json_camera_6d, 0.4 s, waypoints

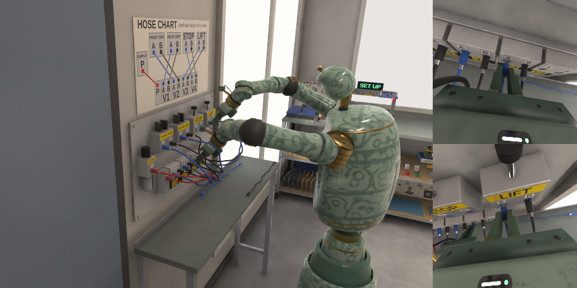R -9 -102 1627, -61 63 48, 40 -28 87, 12. L -77 70 1537, -62 61 49, 41 -28 87, 12. Base. Camera 773, 3 -95 -32
{"right": {"position": [-0.009, -0.102, 1.627], "rotation": [-0.685, -0.724, 0.086, 0.401, -0.275, 0.874], "gripper": 0.012}, "left": {"position": [-0.077, 0.070, 1.537], "rotation": [-0.673, -0.735, 0.076, 0.410, -0.285, 0.867], "gripper": 0.012}, "base": [0.000, 0.000, 0.000]}

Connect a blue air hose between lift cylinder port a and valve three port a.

{"right": {"position": [-0.019, -0.104, 1.631], "rotation": [-0.692, -0.716, 0.093, 0.404, -0.276, 0.872], "gripper": 0.000}, "left": {"position": [-0.087, 0.068, 1.541], "rotation": [-0.687, -0.722, 0.090, 0.413, -0.285, 0.865], "gripper": 0.000}, "base": [0.000, 0.000, 0.000]}
